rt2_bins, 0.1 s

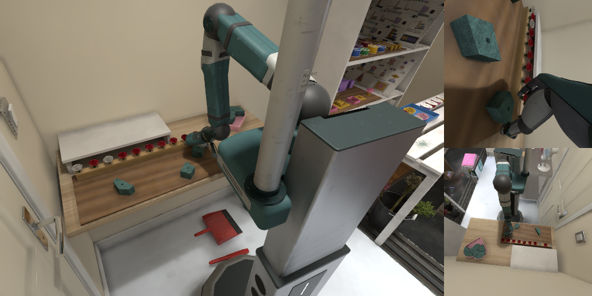R 492 126 62, 51 -33 -80, 55 84 0, 48, tips 15 3 124, 15 90 126, 6 43 74. Base. Camera -331 417 734, 70 -36 -61, -41 -91 6

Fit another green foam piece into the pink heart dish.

0 128 128 129 138 141 114 128 128 128 128 128 128 128 128 128 128 128 128 128
